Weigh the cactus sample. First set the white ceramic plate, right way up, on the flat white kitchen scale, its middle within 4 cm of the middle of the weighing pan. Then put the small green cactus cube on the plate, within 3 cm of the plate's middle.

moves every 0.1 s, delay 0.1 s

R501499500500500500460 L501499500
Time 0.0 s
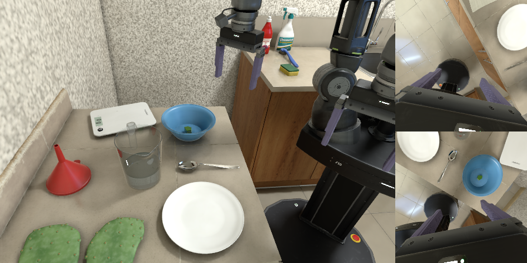C537 R530579421500600500422500563110e612503442 L587585349500600500422500563110e671506359

R498504493498502499460
R493512483495505497460
R488520474491508495500
R483526467489511493460 L501500500
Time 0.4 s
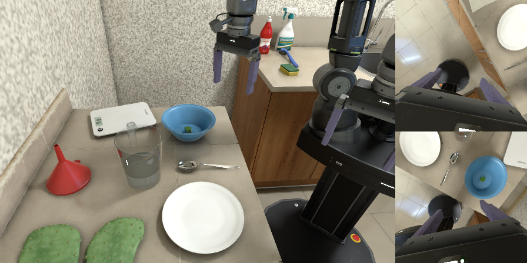C537 R528582416503600495426506567101e608504443 L587584349500600500422500563110e670506359

R481528463488512493460
R481528461487512493460
R482527462487512493460
R481527462487512493460
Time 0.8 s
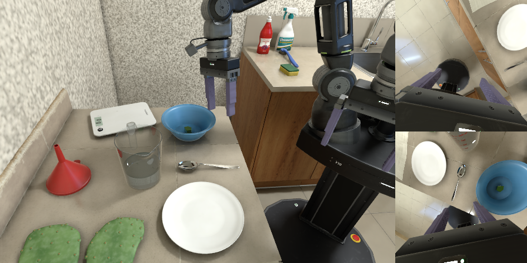C537 R519595400513596475441527576065e589508446 L587585349500600500422500563110e671506359

R480527462487512494460
R480526462487512494468
R481526463487513493500
R480527463487513493500
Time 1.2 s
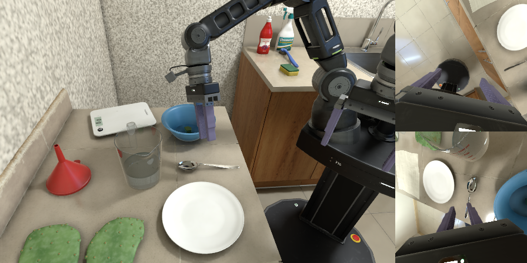C537 R509608383517588455460548578029e572516447 L587585349500600500422500563110e671506359

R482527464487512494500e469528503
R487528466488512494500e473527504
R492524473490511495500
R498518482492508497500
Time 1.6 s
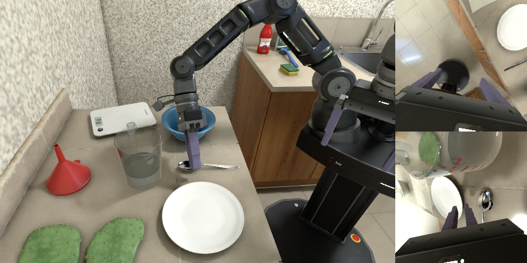C537 R502621368516576437480565573020e557528448 L587584349500600500422500563110e671506359

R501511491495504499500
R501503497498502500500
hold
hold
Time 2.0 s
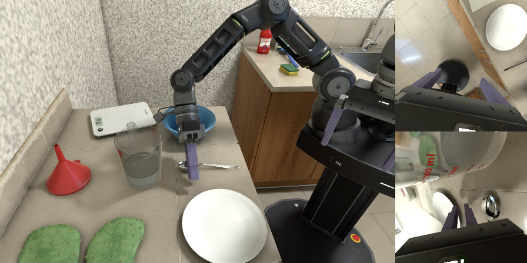C537 R502625364514572432485569570020e554533449 L587585349500600500422500563110e671506359

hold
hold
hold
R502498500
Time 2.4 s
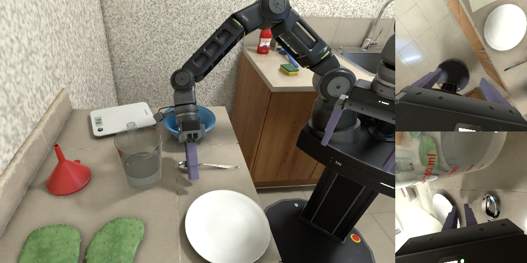C537 R502625364514572432485569570020e554533449 L587585349500600500422500563110e671506359

hold
hold
R503498500500499500500
R511495497497498499500
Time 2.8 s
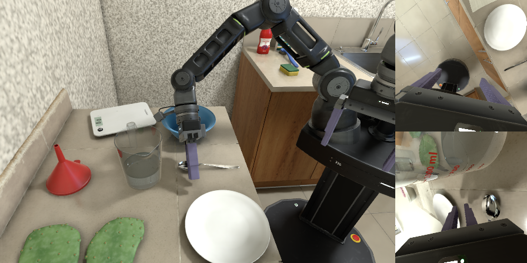C537 R502624364514572432485569570020e554532449 L587585349500600500422500563110e671506359

R520493493494496498500
R525494491492495498500
R526496489490494497500
R519500490492495498500
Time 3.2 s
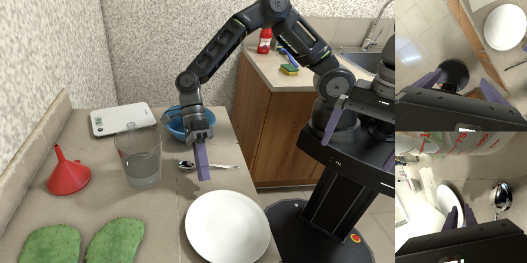C537 R510622360520565426483576562020e555532451 L587585349500600500422500563110e671506359

R510503492495497499500
R505502496497498499500
R503500499
hold
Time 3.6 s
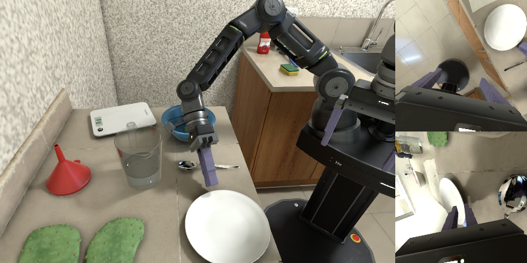C537 R514623358525559423482581556020e553536452 L587585349500600500422500563110e671506359

hold
R502506497
R504512493
R505509490
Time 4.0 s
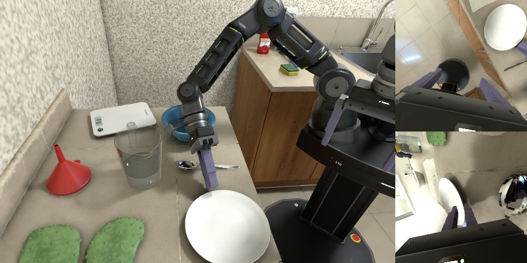C537 R514626357525559423482581556020e552536452 L587585349500600500422500563110e671506359

R505504490
R505502490
R504501491
R503500494
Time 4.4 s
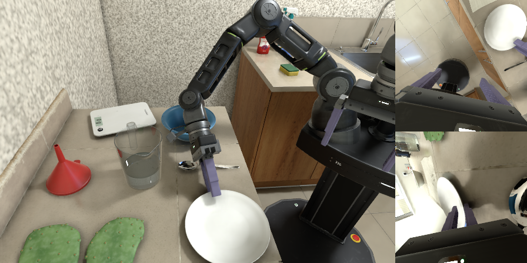C537 R516628352525559423482581556020e550539451 L587585349500600500422500563110e671506359

R503499497
R503499497500500500500
hold
hold
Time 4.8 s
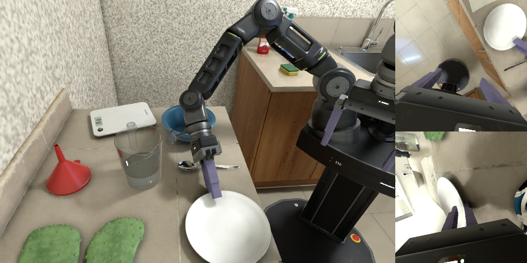C537 R516628351525559423482581556020e550538450 L587585349500600500422500563110e671506359

R502499499500500500480
hold
hold
hold
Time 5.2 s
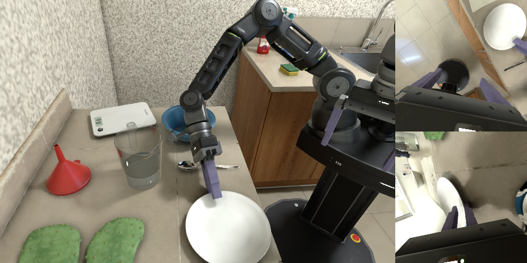C537 R516628351525559423482581556020e550538450 L587585349500600500422500563110e671506359

hold
hold
hold
hold
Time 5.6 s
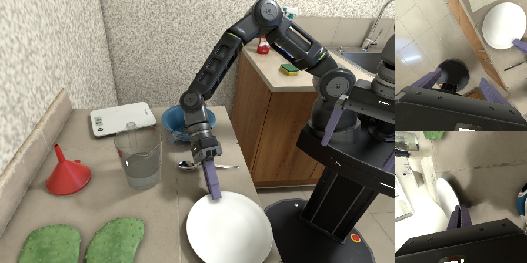C537 R516628350525559423482581556005e550539450 L587585349500600500422500563110e671506359

R501499501
hold
hold
hold
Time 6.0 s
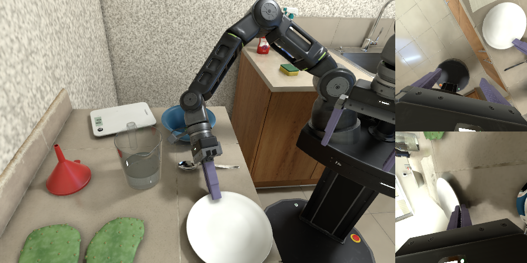C537 R516628350525559423482581556004e550539450 L587585349500600500422500563110e671506359

hold
hold
R501499501
hold
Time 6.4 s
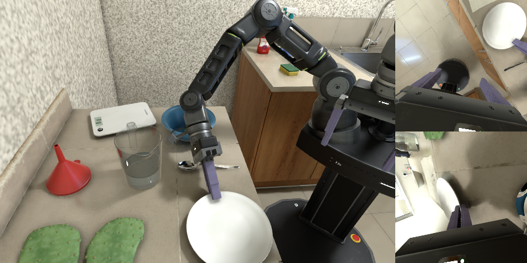C537 R516628351525559423482581556004e550539450 L587585349500600500422500563110e671506359

hold
R501488502496500499500
R500477503493500498500
R499473505493500498500
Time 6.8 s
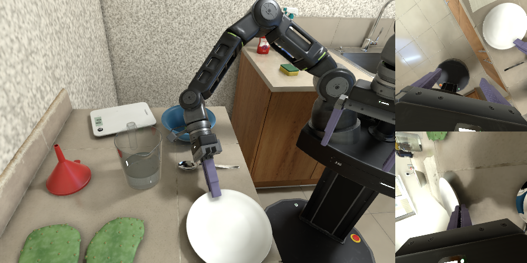C537 R516625351526556421483583553004e550539451 L587585349500600500422500563110e671506359

R499471507492500498500
R497467512492500497500
R495466516492500497500
R496472513494500498500
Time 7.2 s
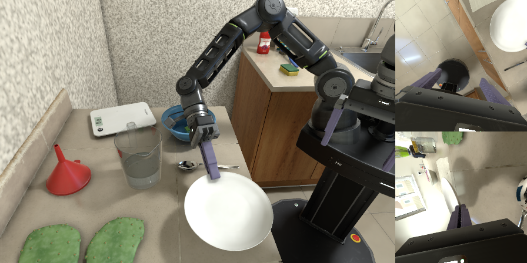C537 R514612356527547416486588545004e554536455 L587585349500600500422500563110e671506359

R498481509496500499500e503500508
R500489504497500499500e500503506
hold
hold
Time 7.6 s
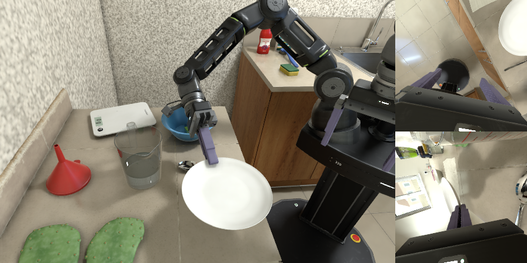C537 R513606359528542414487591541004e556534458 L587585349500600500422500563110e671506359

R501498500498500500500
hold
R499491503499502500500
R496478508499506499500
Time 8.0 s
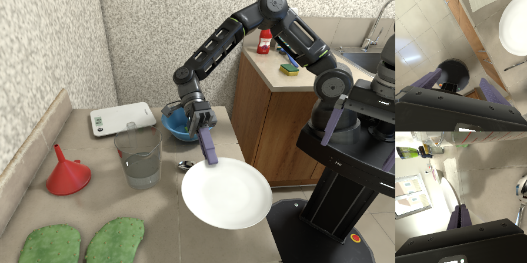C537 R513605359527542413487591540004e556534458 L587585349500600500422500563110e671506359

R490467517499510499500
R485461526499512500500
R481461532499514500500
R478467536499515499500
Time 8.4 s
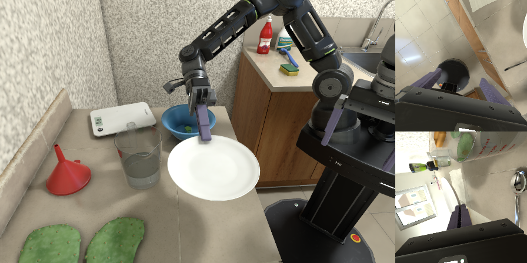C537 R507591368513542410494591542004e566524458 L587585349500600500422500563110e671506359

R475474540499515499500
R473479543499515500500
R473484545499515500500
R472488546499514500500
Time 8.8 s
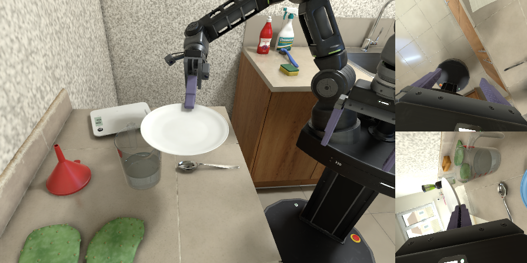C537 R494580390488543410507590542004e578515455 L587585349500600500422500563110e671506359

R472492547499514500500
R472496548499514500500
R472499548500514501500
R473501548500514501500
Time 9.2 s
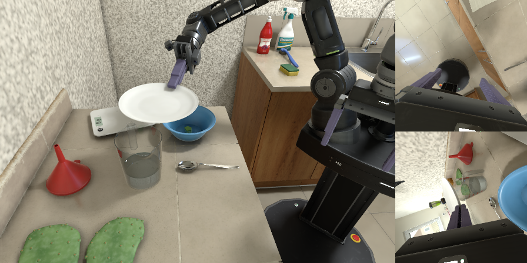C537 R482578409472543414515590540004e579515456 L587585349500600500422500563110e671506359

R473504548499514501500
R473509547499515500500
R474514546499515500500e495510516
R475519545500516501500e495512517
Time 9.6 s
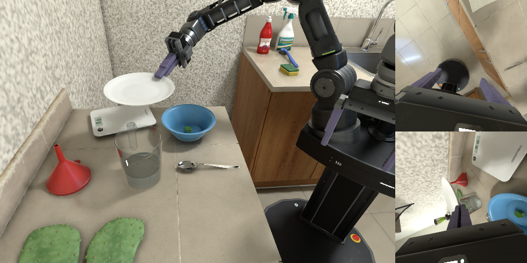C537 R470582430453544423524590537004e577518461 L587585349500600500422500563110e671506359

R477525542500516501500e494513516
R479531537500515501500
R482538533500515501500
R485544527500514500500
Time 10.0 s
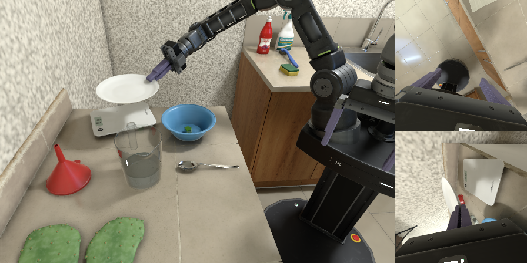C537 R459596449436544437532590531004e574523468 L587584349500600500422500563110e671506359

R491544519501511499500
R496539509503506496500
R500530503504502495500
R501520500504501496500
